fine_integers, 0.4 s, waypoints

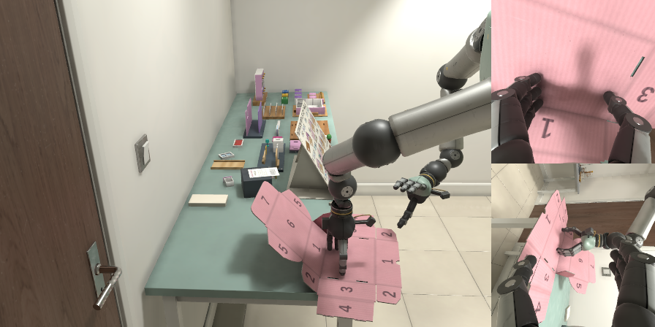R 287 -160 103, 49 86 -14, 3 14 99, 119, tips 0 -69 145, 23 68 147, 0 67 147, -23 68 147. L 466 23 20, 0 -1 -100, -18 98 -1, 99, tips 0 59 145, 23 -57 147, 0 -58 146, -23 -57 147. Base. Camera 429 1162 814, 24 -89 -40, -97 -24 -5
28662,-16030,10313,4939,20685,17806,11878,0,-6923,14498,2303,6763,14705,0,6725,14682,-2303,6751,14660,46620,2321,1952,-2784,31291,-115,9901,0,5851,14485,2303,-5692,14668,0,-5821,14623,-2303,-5722,14664,0,0,0

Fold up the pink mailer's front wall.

27633,-11393,5579,6150,19523,18004,11864,0,-6939,14468,2303,6812,14713,0,6718,14688,-2303,6744,14667,46487,2561,1189,-2812,31305,148,9552,0,5497,14566,2303,-5616,14722,0,-5839,14630,-2303,-5200,14756,6,-5,3
